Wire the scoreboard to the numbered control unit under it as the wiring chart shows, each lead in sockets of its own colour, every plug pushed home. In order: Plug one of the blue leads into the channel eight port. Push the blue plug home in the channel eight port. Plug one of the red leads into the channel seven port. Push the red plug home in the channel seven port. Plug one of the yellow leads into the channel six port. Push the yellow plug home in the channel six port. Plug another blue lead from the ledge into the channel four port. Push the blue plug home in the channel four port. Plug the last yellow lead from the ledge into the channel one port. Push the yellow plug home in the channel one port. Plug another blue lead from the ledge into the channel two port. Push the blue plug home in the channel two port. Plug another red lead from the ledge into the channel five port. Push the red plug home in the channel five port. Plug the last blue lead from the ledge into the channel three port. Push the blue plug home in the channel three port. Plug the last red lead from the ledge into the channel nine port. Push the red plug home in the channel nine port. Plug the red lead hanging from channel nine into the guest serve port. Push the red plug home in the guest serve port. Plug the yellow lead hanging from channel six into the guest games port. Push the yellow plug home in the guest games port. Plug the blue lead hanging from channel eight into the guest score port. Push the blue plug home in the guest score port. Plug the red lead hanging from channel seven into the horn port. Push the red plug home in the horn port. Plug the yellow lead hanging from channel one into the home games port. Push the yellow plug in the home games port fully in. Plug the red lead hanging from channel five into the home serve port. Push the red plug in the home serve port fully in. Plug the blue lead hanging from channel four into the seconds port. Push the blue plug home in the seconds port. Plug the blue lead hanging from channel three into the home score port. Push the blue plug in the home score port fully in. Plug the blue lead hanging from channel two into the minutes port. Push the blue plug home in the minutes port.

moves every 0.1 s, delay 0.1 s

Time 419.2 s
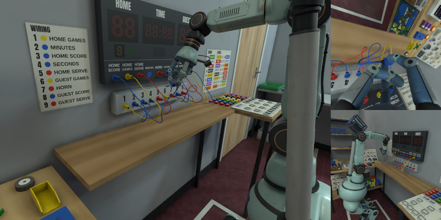C519 R511536439462590477424456453021t500528600i512504645m486505647e602476399

R488489538501534499500
R486494538501535500500
R485498538501536500500
R485502537501536500500
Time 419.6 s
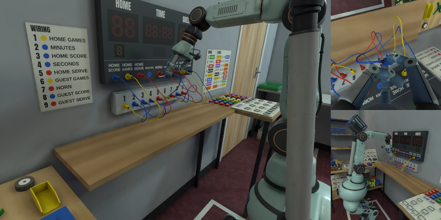C519 R505532456456590498410456497021t500528601i512504645m486505647e600476401

R484505537501535501500
R483507537501534502500
R483508535502531502500
R482508531502527501500
